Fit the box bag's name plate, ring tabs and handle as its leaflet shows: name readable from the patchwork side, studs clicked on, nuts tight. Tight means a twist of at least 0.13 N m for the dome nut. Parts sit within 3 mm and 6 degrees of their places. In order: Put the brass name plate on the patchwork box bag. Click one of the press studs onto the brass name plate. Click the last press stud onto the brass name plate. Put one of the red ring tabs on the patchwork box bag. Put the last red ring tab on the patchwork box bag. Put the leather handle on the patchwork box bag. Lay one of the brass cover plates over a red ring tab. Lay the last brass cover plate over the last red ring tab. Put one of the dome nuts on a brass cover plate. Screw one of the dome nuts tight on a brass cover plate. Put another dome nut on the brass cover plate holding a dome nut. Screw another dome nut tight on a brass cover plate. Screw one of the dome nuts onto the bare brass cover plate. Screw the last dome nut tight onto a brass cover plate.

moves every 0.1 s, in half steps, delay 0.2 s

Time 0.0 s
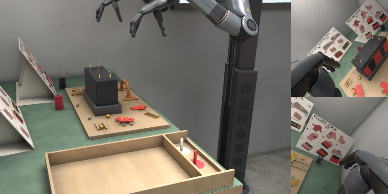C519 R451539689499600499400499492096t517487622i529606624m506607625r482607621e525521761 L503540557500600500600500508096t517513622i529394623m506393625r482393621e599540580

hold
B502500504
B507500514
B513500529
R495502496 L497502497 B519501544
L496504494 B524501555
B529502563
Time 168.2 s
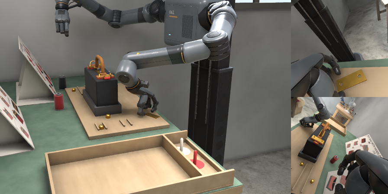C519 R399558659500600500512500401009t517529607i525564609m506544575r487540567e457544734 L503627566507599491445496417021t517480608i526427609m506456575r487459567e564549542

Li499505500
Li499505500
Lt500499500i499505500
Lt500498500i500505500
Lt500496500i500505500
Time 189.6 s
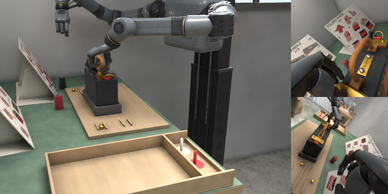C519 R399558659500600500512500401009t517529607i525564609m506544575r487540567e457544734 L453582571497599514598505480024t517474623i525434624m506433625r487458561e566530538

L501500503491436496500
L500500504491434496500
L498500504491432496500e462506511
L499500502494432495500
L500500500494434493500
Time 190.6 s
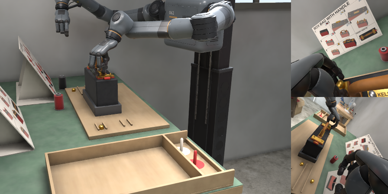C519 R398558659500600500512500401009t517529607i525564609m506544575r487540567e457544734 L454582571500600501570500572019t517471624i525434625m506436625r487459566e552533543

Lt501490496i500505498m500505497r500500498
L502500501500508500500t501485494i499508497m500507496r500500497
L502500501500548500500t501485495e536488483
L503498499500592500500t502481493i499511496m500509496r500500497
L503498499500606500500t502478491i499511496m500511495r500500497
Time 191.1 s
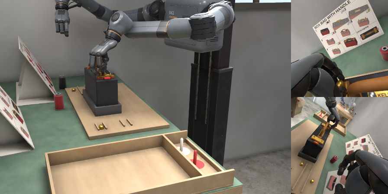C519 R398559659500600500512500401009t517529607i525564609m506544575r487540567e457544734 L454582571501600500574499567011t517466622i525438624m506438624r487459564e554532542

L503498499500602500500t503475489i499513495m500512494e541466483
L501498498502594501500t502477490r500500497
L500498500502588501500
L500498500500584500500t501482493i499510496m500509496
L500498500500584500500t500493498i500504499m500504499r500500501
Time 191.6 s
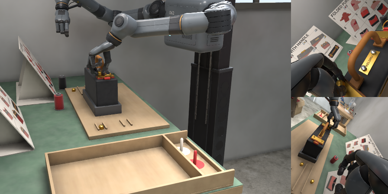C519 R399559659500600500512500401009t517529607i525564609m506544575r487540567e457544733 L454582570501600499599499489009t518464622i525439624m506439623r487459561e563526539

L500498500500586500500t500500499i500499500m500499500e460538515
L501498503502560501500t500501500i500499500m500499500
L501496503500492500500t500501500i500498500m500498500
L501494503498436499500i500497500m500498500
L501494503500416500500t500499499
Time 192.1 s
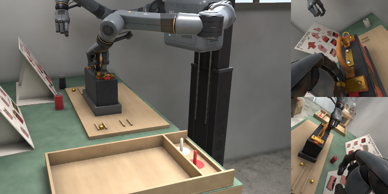C519 R398559659500600500512500401009t517529607i525564609m506544575r487540567e457544734 L454582570500600500568500427013t518468623i525438624m506437624r487459561e558530541

Re500502500 L501498503502414501500i500499500e528508491
L499502502500414500500i500501500e516554498
L499502502500402500500e496580509
L498500499499390502500t499504502i500500501m500499501r500500506
L498500499499384502500t499500501m500501500
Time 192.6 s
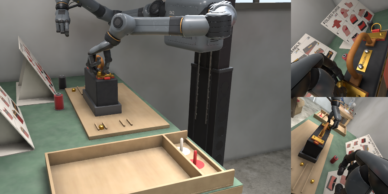C519 R399558659500600500512500401009t517529607i525564609m506544575r487540567e457544734 L454582571501600500599499488015t518467622i525435624m506435624r487459561e563533539

L499504502497392501500t500493498i500503499m500504498r500500502
L499502502497432501500t502479493i499511497m500511496r500500497
Lt503472488i499516495m500515494r500500497
L501500498498496499500i499514495r500500497
L501498498498508499500t504474488r500500497
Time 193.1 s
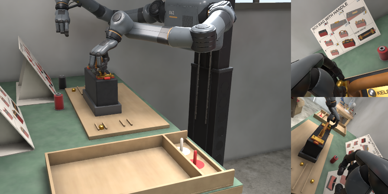C519 R398559659500600500512500401009t517529607i525564609m506544575r487540567e457544734 L454582571500600501570499571011t517465622i525437624m506437623r487459564e552543545

L501500498498548499500m500514494e535486481
L503500499500590500500r500500497
L503500497500606500500t503475489r500499497
L502500496500606500500t503476490i499511496m500512495
L501500498500602500500e521462488
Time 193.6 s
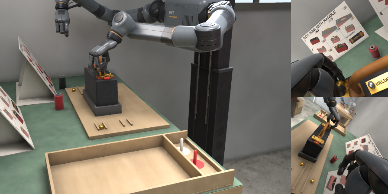C519 R399558659500600500512500401009t517529607i525564609m506544575r487540567e457544734 L454582571501600500590499544008t517464622i525439624m506438623r487459560e558541542

L501500498500596500500t502478491r500499499
L500498500502578501500
L499498502502542501500t502479491r500499499
Li499510497m500511495
hold
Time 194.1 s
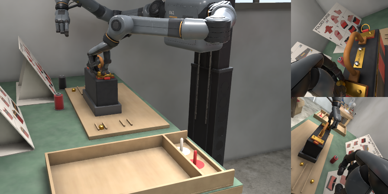C519 R399558659500600500512500401009t517529607i525564609m506544575r487540567e457544734 L454582570500600499590500457009t517464622i525438624m506438624r487458557e563534539

hold
L499500502501538498500t501487495i500506498m500507497
L500500500501578498500t500498500i500501500m500501500
L499498502500550500500t500501500i500499500m500499500
L499496502500474500500t500501500i500498500m500499500
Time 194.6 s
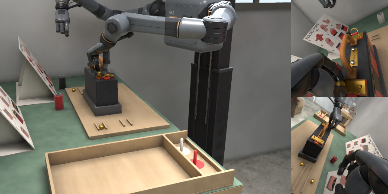C519 R399558659500600500512500401009t517529607i525564609m506544575r487540567e457544734 L454582570500600500571500430010t517465622i525438624m506438624r486457556e557536541

L502496501498422499500t500500499i500497500m500497500
L504496502500408500500t500500499e539498487
L501498503499408502500m500499500e522544499
L499502502499402502500e503578512
L497502501499390502500t500502500i500499500m500499500r500501502
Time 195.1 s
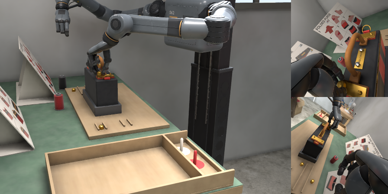C519 R399558659500600500512500401009t517529607i525564609m506544575r487540567e457544734 L454581570501600500596499472016t517467622i525435624m506435624r486457556e563534539

L497500501499384502500t500502501m500501500r500502510
L499500502499384502500t500497500i500502499m500502499r500502509
L499502502497414501500t501485496i499508498m500508497r500501504
L497500501497462501500t503474490i499514496m500513495r500500497
L501500498t503474489i499513496m500512495r500500497
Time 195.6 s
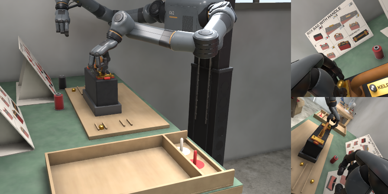C519 R399558659500600500512500401009t517529607i525564609m506544575r487540567e457544733 L454582571500600501575499566015t517467622i525435624m506436624r487460565e555548545

Li499513496m500512495r500500497
L502498496498530499500t504474489m500512495r500500497
L502500496498576499500t504475489
L502500496500604500500r500499497
L503500497500612500500
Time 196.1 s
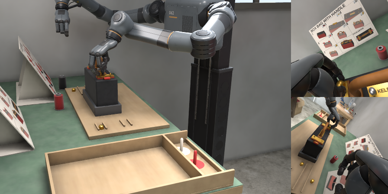C519 R398558659500600500512500401009t517529607i525564609m506544575r487540567e457544734 L454582571501600500580500560009t517464622i525438624m506439623r487460560e553549546

L502500496500608500500e531464481
L501500498500602500500t503477490r500499499
L501500498500598500500t502483494i499509497m500508497
L501500498502598501500t501495498i500503499m500502499
L500500500503594499500t500501500i500499500m500499500r500501501
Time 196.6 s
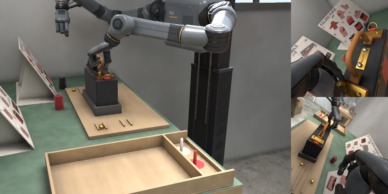C519 R399558659500600500512500401009t517529607i525564609m506544575r487540567e457544733 L454582570501600499594499465009t517464622i525438624m506438623r487458557e563542540

L499498502500532500500t500501500i500499500m500499500
L501496503500452500500t500502500i500498500m500498500
L504496502500412500500
L503496503499404502500e531538499
L499500502499402502500e510580518
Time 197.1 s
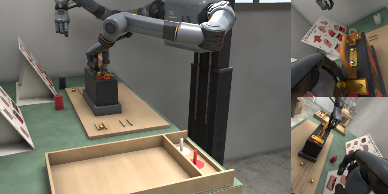C519 R398559659500600500512500401009t517529607i525564609m506544575r487540567e457544734 L454582570501600500584499446015t517467622i525435624m506436624r487459558e559541541

L497502501500394500500
L497500501500388500500t500504502i500501501m500499501r500501509e466542526
L497500501499386502500t500501501i500501500m500500501r500501508
L499502502497396501500t501492498i500504499m500504499r500500505
L500500500497436501500t502479493i499510497m500511496r500499498
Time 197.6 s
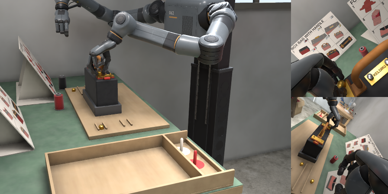C519 R399558659500600500512500401009t517529607i525564609m506544575r487540567e457544733 L454582570501600501591498541018t517469623i525435625m506434624r487460562e560553545

Lt503471488i499515495m500514494r500500497
Lr500500497
L502498496498512499500t503477490i499512496m500510496r500500497
L502498496498554499500t504474488i499514495m500512495
L502498496498594499500r500500497e558478465
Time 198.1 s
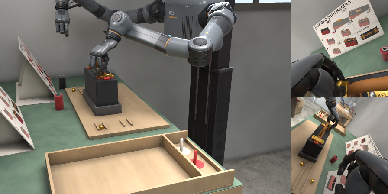C519 R399558659500600500512500401009t517529607i525564609m506544575r487540567e457544734 L454582571500600501570500572009t517464622i525438624m506438623r487460562e551557550

L502498496500612500500t503475489
L502500496500614500500i499513495m500511495r500499497
L502500496500610500500t503476490i499513496
L501498498500602500500t502477490
L500498500502566501500
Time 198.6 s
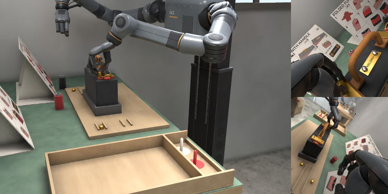C519 R399558659500600500512500401009t517529607i525564609m506544575r487540567e457544733 L454582570501600499599499490009t518463622i525438624m506438623r487459558e563551543

L499498502502526501500t502479491i499512496m500510496r500499499
hold
Lt502480492
L499498502500504500500t502484494i499509497m500508497
L500498500500540500500t501494498i500503499m500503499
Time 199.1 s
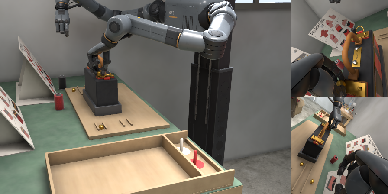C519 R399558659500600500512500401009t517529607i525564609m506544575r487540567e457544733 L454582570500600500588500452009t517464622i525438624m506438624r486458556e561548543

L500498500500578500500t500500499i500499500m500499500
L499498502500536500500t500501500i500499500m500499500
L499496502500456500500t500501500i500498500m500498500
L504496502498408499500t500500499i500497500m500497500e544524491
L504496502500394500500m500499500e532538501
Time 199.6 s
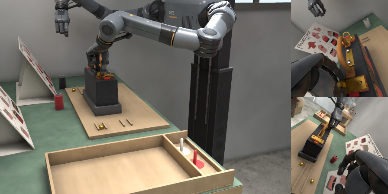C519 R398559659500600500512500401009t517529607i525564609m506544575r487540567e457544734 L454582570500600500573500432014t518467623i525436624m506437624r486457556e556547544

L499498502501390503500
L497500503499386502500t500501500
L497502503500384500500t499505502i500499501m500499501r500502510
L497502503499384502500t500500501i500502500m500501500
L499500502497406501500t501489497i499507498m500506498r500501506
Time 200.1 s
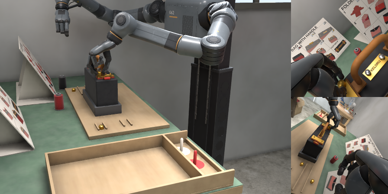C519 R399558659500600500512500401009t517529607i525564609m506544575r487540567e457544734 L454582570501600501593498537017t517468622i525433624m506436624r487458558e559555546

L500500500497452501500t503476491i499513496m500512495r500499498
Lt503472488i499514495m500514494r500500497
Lr500500497
L501498498498522499500i499512496r500500497
L502500496498568499500
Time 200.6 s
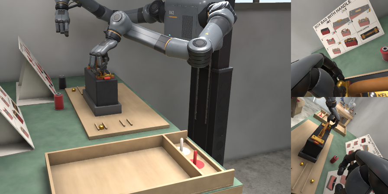C519 R399558659500600500512500401009t517529607i525564609m506544575r487540567e457544734 L454582571500600500569500572009t517465622i525438623m506439623r487459562e551558551

L502500496500602500500r500500497
L502500496500614500500r500499497
L502500496500612500500
L501500498500608500500
L501500498502606501500t502484494i499509497m500508496
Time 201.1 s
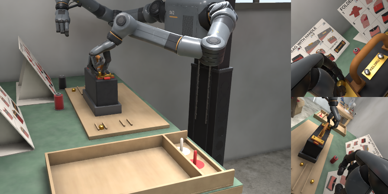C519 R399558659500600500512500401009t517529607i525564609m506544575r487540567e457544734 L454582570501600499600499504009t517464622i525437624m506439623r487458558e561555545

L501500498502608501500t500496499i500502499m500502499r500500501
L500500500502588501500t500501500i500499500m500499500
L499498502500508500500t500502500i500499500m500499500
L501496503500430500500i500498500m500498500
L503496503500396500500e542532495
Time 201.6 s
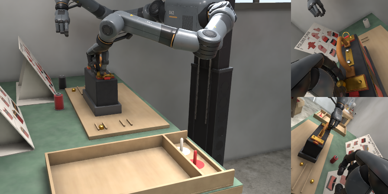C519 R398559659500600500512500401009t517529607i525564609m506544575r487540567e457544734 L454582569500600500569500427013t517466622i525436624m506438624r487458558e556548545

L503496503500390500500
L499498502499388502500e498536514
L496500500499386502500t500504502i500497501m500499501r500502509
L497502501499384502500t500500501i500500501m500501500r500502508
L499502502499390502500t501492498i500504499m500504498r500501504
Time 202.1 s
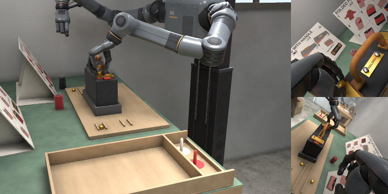C519 R399558659500600500512500401009t517529607i525564609m506544575r487540567e457544734 L454582570501600500599499516015t517467622i525434624m506435624r487458558e562555545

L499500502497428501500t502479493i499511497m500511496r500499498
L499498502497472501500t503472488i499515495m500514494r500500497
Lr500500497
L499498497500506500500t503476490m500511496r500500497
L499498497500544500500t503481493i499509498m500508498
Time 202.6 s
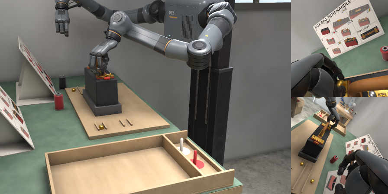C519 R398559659500600500512500401009t517529607i525564609m506544575r487540567e457544733 L454582571500600500569500573009t517464622i525437624m506439623r487459563e551560552

L501498498498588499500t503478491i499510497m500509497r500500497e557480462
L503498497500610500500t503481493i499509498m500508497r500499497
L503498497500614500500t503479491i499510497m500509496
L499500497500614500500t503477490i499511496m500510495
L498498499502608501500r500499499
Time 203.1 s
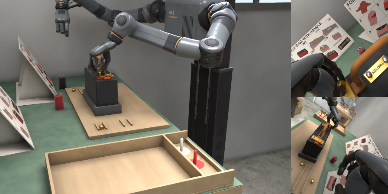C519 R399558659500600500512500401009t517529607i525564609m506544575r487540567e457544733 L454582570501600500599499515009t517464622i525436624m506439624r487459558e560556546

L499498502502572501500t502479491i499512496
L500498504502530501500t502478490r500499499
L500496504
hold
L500496504500502500500t502481492i499510497m500508496
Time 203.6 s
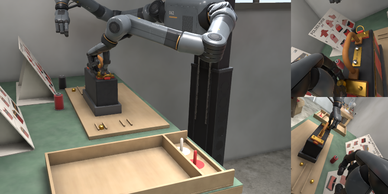C519 R399559659500600500512500401009t517529607i525564609m506544575r487540567e457544733 L454582569500600500588500452009t517463622i525436624m506440623r486457557e561551544

L500498504500536500500t501492498i500504499m500504499
L499498502498578499500t500501500i500499500m500499500
L498496504500538500500t500501500i500499500
L498494504501454498500t500501500i500498500m500498500
L501494503500404500500t500499499m500498500
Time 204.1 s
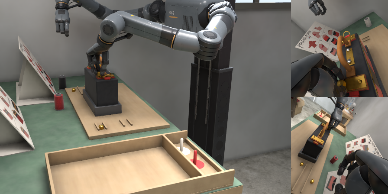C519 R399558659500600500512500401009t517529607i525564609m506544575r487540567e457544734 L454582569500600499568500426012t518466623i525435624m506439623r486457556e556549545

L503496503499390502500i500499500
L502498505499388502500i500502500
L498500504499386502500i500503500
L495502502499384502500t500504501i500498500m500498501r500502510
L497504503499382502500t500499500i500499500m500500501
